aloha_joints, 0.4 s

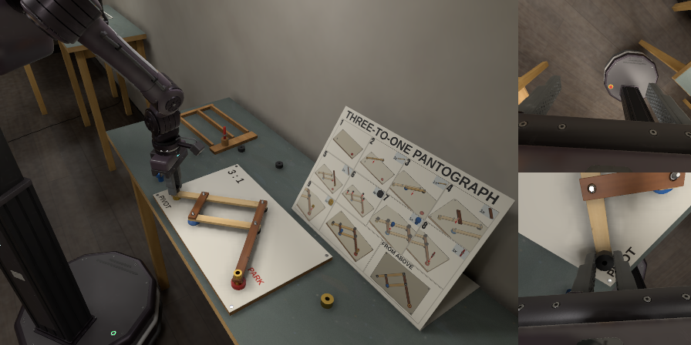R joints 79 133 -136 121 -37 -18 149, 65 -460 50, 0 0 -100, -99 -11 0, 22. L joints -30 130 35 116 -72 29 142, 429 292 355, 0 0 -100, 0 -100 0, 110. Torso joints 889. Base. Camera -607 -983 704, 74 31 -60, 38 -93 -1
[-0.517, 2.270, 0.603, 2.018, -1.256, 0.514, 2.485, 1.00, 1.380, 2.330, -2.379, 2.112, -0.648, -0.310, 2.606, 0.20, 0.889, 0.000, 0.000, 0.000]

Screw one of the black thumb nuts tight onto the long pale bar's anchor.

[-0.519, 2.271, 0.602, 2.016, -1.255, 0.514, 2.484, 1.00, 1.382, 2.330, -2.381, 2.111, -0.650, -0.310, 2.620, 0.34, 0.889, 0.000, 0.000, 0.000]
